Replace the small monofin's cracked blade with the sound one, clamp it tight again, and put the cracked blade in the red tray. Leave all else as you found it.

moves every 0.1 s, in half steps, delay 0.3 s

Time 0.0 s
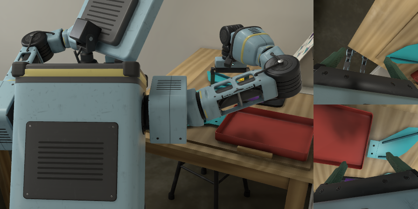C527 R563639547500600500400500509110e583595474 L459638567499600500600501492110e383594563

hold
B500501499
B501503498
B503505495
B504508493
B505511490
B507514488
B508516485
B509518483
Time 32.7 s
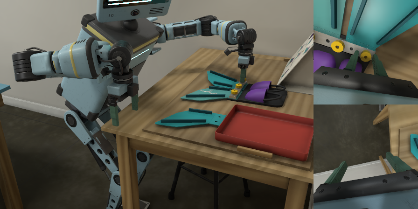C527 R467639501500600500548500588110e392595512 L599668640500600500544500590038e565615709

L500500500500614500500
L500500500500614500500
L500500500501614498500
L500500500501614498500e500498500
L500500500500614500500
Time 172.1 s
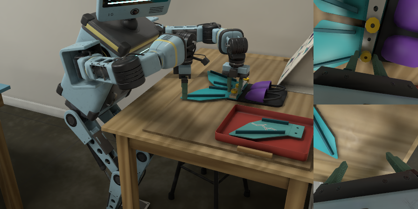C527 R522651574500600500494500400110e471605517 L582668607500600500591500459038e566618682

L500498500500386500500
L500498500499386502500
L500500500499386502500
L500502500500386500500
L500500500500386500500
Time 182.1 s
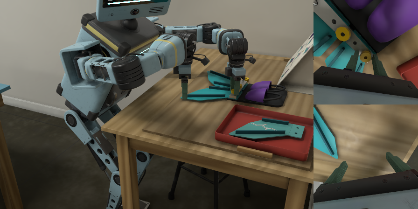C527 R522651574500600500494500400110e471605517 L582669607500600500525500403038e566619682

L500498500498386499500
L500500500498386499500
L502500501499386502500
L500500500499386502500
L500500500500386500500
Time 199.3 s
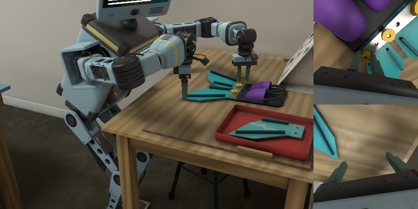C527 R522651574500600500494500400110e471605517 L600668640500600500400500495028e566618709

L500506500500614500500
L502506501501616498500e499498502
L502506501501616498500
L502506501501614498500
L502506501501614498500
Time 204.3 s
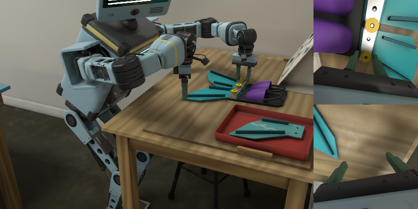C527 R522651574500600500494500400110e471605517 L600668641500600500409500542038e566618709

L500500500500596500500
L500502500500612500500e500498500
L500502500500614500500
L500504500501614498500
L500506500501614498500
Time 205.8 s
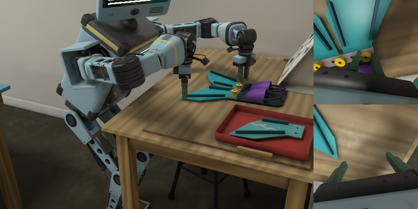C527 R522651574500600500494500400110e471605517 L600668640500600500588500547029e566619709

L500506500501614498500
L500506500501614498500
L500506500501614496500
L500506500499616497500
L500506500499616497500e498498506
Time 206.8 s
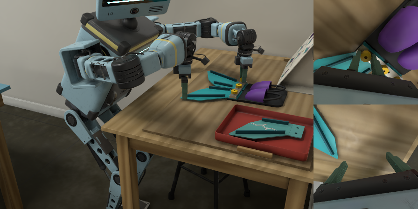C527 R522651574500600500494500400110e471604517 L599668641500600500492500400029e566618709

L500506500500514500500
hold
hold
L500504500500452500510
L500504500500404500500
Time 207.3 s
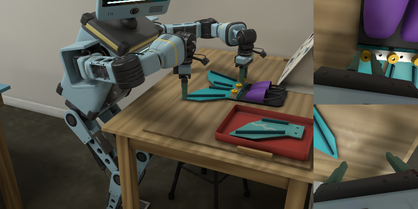C527 R522651574500600500494500400110e471605517 L600668641500600500442500418029e566619709

L500502500500386500500e499494504
L500498500498386499500
L500496500498386499500
L500496500499386502500
L500498500499386502500
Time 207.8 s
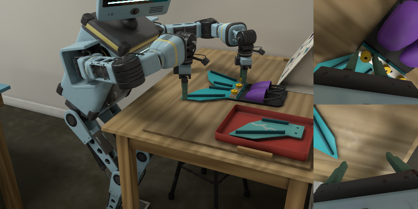C527 R522651574500600500494500400110e471605517 L600669641500600501505501400039e566619709

L501500498500386500500
L500500500500386500500e500492500
L500500500497386501500
L500500500498386499500
L500502500500386500500
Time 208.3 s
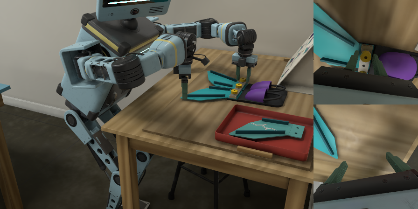C527 R522651574500600500494500400110e471605517 L600668640500600501590500456039e566619709

L500500500499386502500
L500500500499386502500
L500500500500386500500e500494500
L500500500500386500500
L500498500500386500500
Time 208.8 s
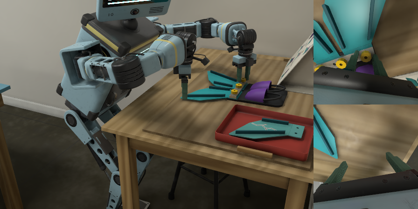C527 R522651574500600500494500400110e471605517 L600668640500600500582500558039e566619709

L500500500499386502500
L500500500499386502500
L500500500500386500500
L500500500500386500500e500496500
L500500500500386500500
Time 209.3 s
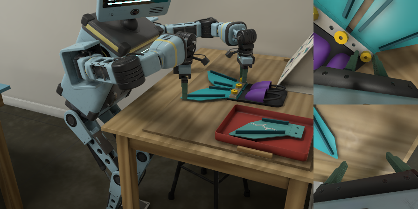C527 R522651574500600500494500400110e471605517 L600668640500600500489500599039e566618709

L502500501500386500500
L500500500499386502500e501498498
L500500500499392502461
L500500500500462500500
L500500500500552500500
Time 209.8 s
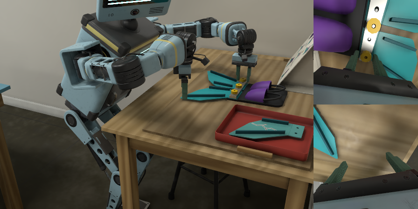C527 R522651574500600500494500400110e471605517 L600668641500600500408500538039e566618709

L500502500500602500500
L500502500501614498500e500498500
L500504500501616498500
L500504500501614498500
L500506500501614498500
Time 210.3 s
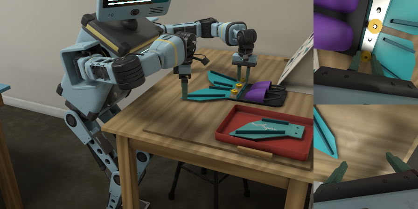C527 R522651574500600500494500400110e471605517 L600668641500600500415500553028e566618709

L500508500500614500500
L500508500500614500500e499498502
L500508500501614498500
L500508500500616500500
L500508500500616500500
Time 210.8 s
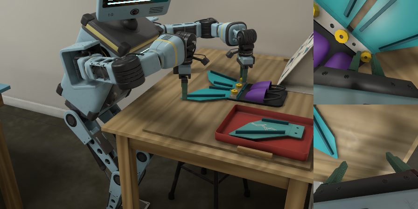C527 R522651574500600500494500400110e471605517 L600668641500600500506500600028e566619709

L500508500500614500500
L500508500500614500500
L500508500501614498500e499496504
L500508500501614498500e499496504
L500508500501614498500
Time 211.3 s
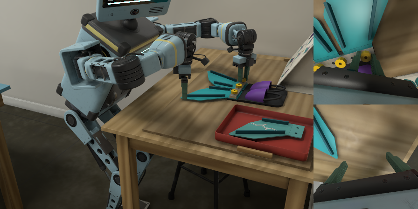C527 R522651574500600500494500400110e471605517 L600668640500600500590500543028e566619709

L500506500501614498500
L500506500501614498500
L500506500501614498500
L500506500501614498500
L500506500501616498500
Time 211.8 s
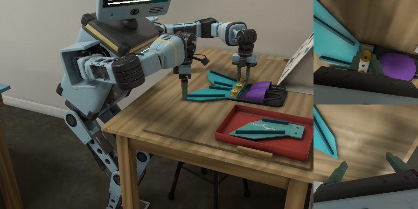C527 R522651574500600500494500400110e471605517 L600668640499600500581500442028e566618710

L500506500501616498500e499498502
L500506500501614498500
L500506500501612498510
L500506500500554500500
L500504500500464500500
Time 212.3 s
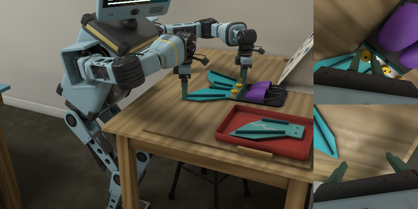C527 R522651574500600500494500400110e471605517 L600668641500600500488500401028e566619709

L500498500498406499500
L500496500498388499500e499494504
L500498500500386500500
L500498500499386502500
L500500500499386502500
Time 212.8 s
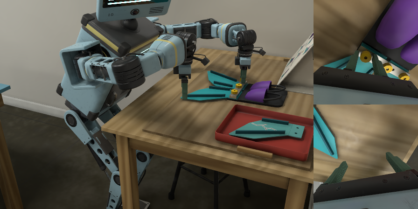C527 R522651574500600500494500400110e471605517 L600669641500600500496500400038e566619709

L502498501500386500500
L500500500500386500500e500492500
L500500500498386499500
L500500500498386499500
L500500500499386502500
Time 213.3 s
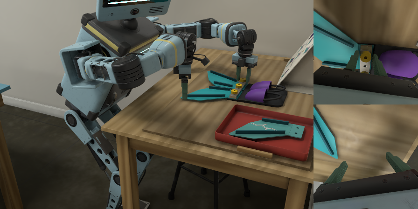C527 R522651574500600500494500400110e471605517 L600668641500600501586500448038e566619709

L500500500499386502500
L500500500500386500500
L500500500500386500500e500494500
L500500500499386502500
L500500500499386502500
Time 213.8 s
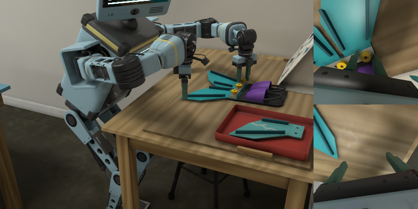C527 R522651574500600500494500400110e471605517 L600668641500600500586500550038e566619709

L500502500500386500500
L500500500500386500500
L500500500500386500500e500494500
L500500500500386500500
L500500500499386502500
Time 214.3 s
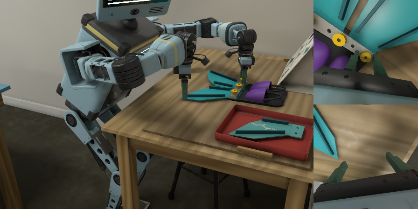C527 R522651574500600500494500400110e471605517 L600668641500600500498500600038e566618709

L500498500497386501500
L500500500500386500500
L500500500500386500500
L500500500499406502500e501496498
L500500500499452502500
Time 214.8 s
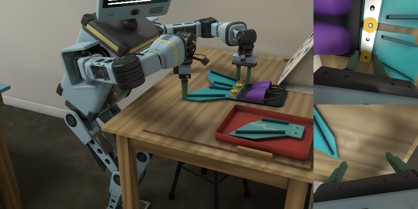C527 R522651574500600500494500400110e471605517 L600668641500600500411500546038e566618710

L500500500500486500500
hold
hold
L500500500500548500462
L500500500500596500500
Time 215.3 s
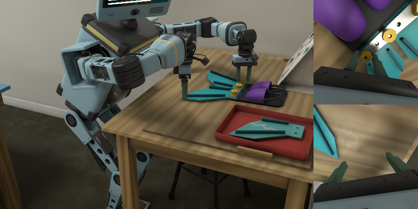C527 R522651574500600500494500400110e471605517 L600668641500600500400500494038e566618709

L500502500501614498500
L500502500501614498500e500498500
L500504500501614498500
L500504500501614498500
L500506500501614498500
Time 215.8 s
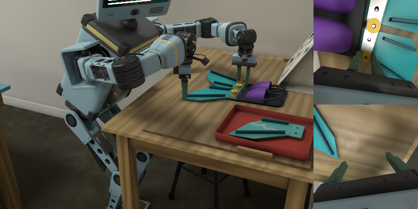C527 R522651574500600500494500400110e471605517 L600668641500600500418500557029e566618710

L500506500501614498500
L500508500501614498500e499500502
L500508500501616498500e499498502
L500508500501616498500e499498504
L500506500501614498500e499504504
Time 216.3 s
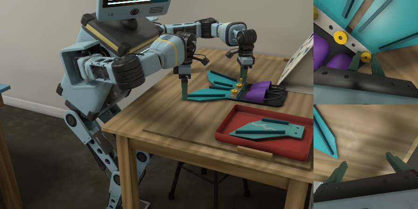C527 R522651574500600500494500400110e471605517 L600668641500600500510500600029e566619709

L500506500501614498500
L500506500501614498500
L500506500501614498500
L500506500501614498500
L500506500501614498500
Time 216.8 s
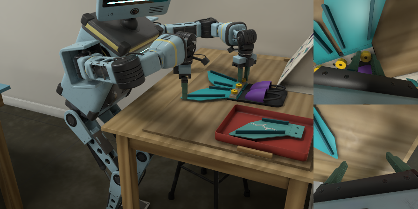C527 R522651574500600500494500400110e471605517 L600668640500600500592500539029e566618709

L500506500501614498500e499496504
L500506500501614498500
L500506500499616497500
L500506500499616497500
L500506500499614497500
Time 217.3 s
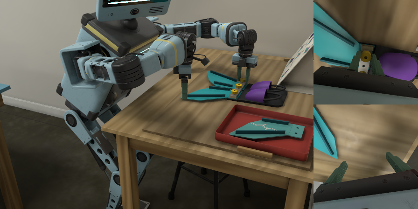C527 R522651574500600500494500400110e471605517 L600669641499600500579501438029e566619709

L500506500499614497500
L500506500499614497500e498498506
L500506500499608497510
L500504500500538500509
L500502500500448500500
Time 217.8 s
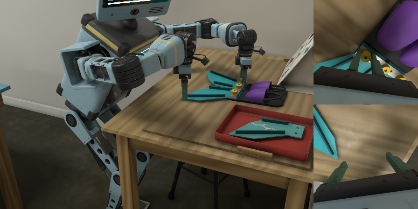C527 R522651574500600500494500400110e471605517 L600669641500600500484500401029e566619709

L500498500498398499500
L500498500498386499500
L500498500500386500500e500494500
L500498500499386502500
L500498500499386502500
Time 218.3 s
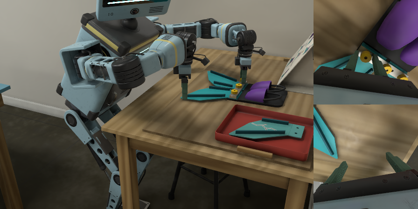C527 R522651574500600500494500400110e471605517 L600669641500600500501500400039e566619710

L500498500500386500500
L500500500500386500500
L500500500500386500500e500496500
L500500500500386500500
L501500498498386499500
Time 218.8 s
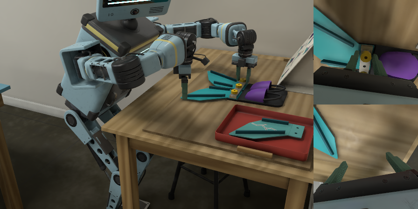C527 R522651574500600500494500400110e471605517 L600669641500600500588500452038e566619709

L500502500497386501500
L499500502499386502500e499496502
L500500500500386500500
L501500498500386500500
L500500500499386502500
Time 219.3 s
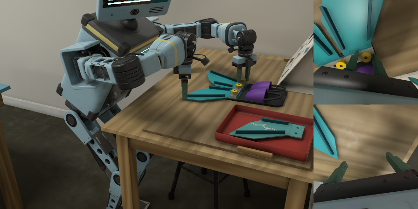C527 R522651574500600500494500400110e471605517 L599669641500600500584500554038e566619710

L500500500499386502500
L500500500500386500500e500494500
L500500500500386500500
L500500500500386500500
L500500500499386502500
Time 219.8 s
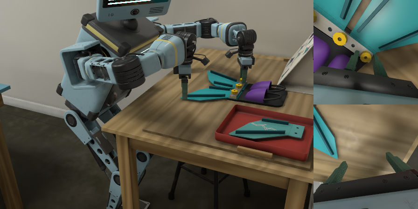C527 R522651574500600500494500400110e471605517 L600669641500600500493500600038e566619709

L500500500499386502500
L500500500500386500500e501496498
L500500500500386500462
L500500500500446500500
L500500500500538500500
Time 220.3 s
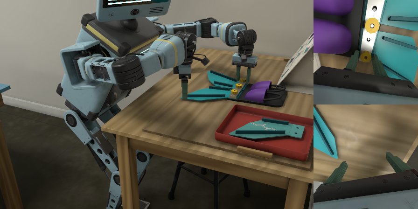C527 R522651574500600500494500400110e471605517 L600669641500600500409500542038e566618709

L500500500500596500500
L500502500500612500500e500496500
L500504500500614500500
L500504500501614498500
L500506500501614498500
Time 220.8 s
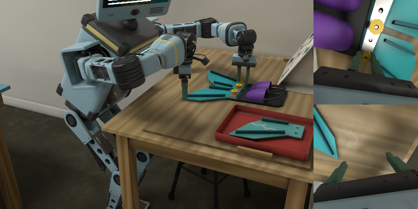C527 R522651574500600500494500400110e471605517 L600669641500600500413500550027e566618709

L500506500500614500500
L500508500500614500500
L500508500501614498500e499496502
L500508500501616498500e500498500
L500508500503616499500e501502498
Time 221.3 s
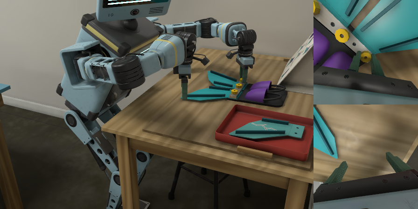C527 R522651574500600500494500400110e471605517 L600669641500600500501500600027e566618710

L500508500503614499500
L500506500501614498500
L500506500501614498500
L500506500501614498500
L500506500501614498500
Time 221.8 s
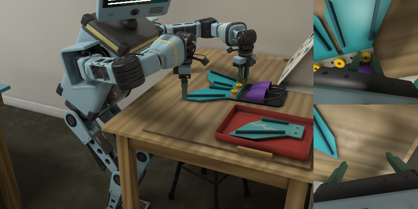C527 R522651574500600500494500400110e471605517 L600669641500600500588500547027e566618710

L500506500501614498500e500498500
L500506500501614498500
L500506500499614497500
L500506500499616497500
L500506500499616497500
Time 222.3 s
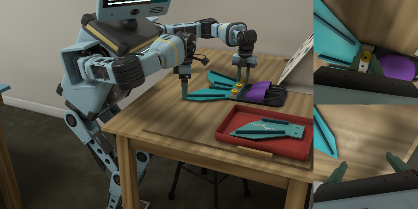C527 R522651574500600500494500400110e471605517 L600669641499600500584501445027e566619709

L500506500499614497500
L500506500501614498500e499498504
L500506500500614500500
L500506500500594500500
L500506500500550500500
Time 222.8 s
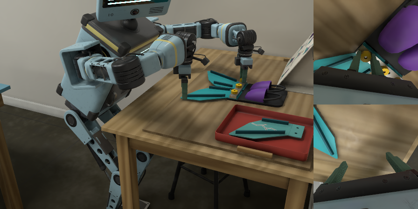C527 R522651574500600500494500400110e471605517 L600669641500600500492500400027e566619709

hold
hold
L500506500500502500519
hold
hold
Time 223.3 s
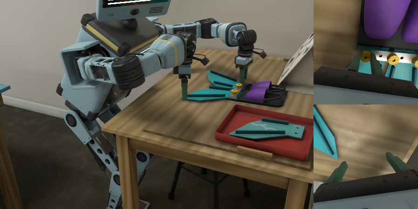C527 R522651574500600500494500400110e471605517 L600669641500600500443500418027e566619709

hold
L500496500
L500474500500496500500
L499446502500490500500
L499424508500484500500
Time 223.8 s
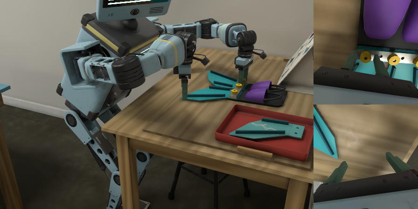C527 R522651574500600500494500400110e471605517 L600670641500600500442500418046e566619709

L500416519500480500540
L501434549500478500540
L501462578500478500540e483482562
L501484591500478500540
L500496587500480500535
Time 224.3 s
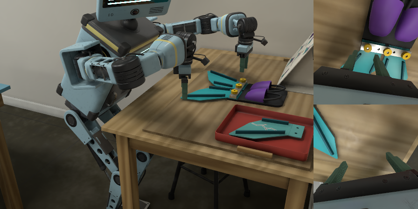C527 R522651574500600500494500400110e471605517 L600653644500600500453500411053e565613710

L500502574502484501500
L501500559502486501500
L501500536
hold
L500500500500500500500
